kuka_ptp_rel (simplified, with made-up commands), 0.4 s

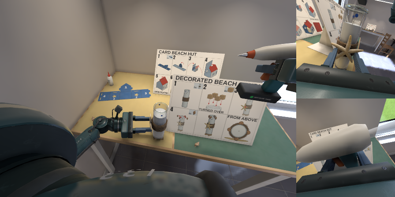R joints 62 43 -41 125 38 -81 -136, 538 -154 393, 87 24 -43, 26 -96 1, 55. L joints -18 29 2 109 -68 52 -85, 389 173 107, 51 -85 -9, -86 -51 1, 48. Torso joints 474. Base. Camera 104 36 567, 65 32 -69, 44 -90 0

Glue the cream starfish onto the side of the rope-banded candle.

R: GRIP(52.1)
L: PTP_REL {A1 -0.01, A2 -0.08, A3 0.08, A4 -0.35, A5 0.18, A6 0.23, A7 -0.37}
L: GRIP(56.0)
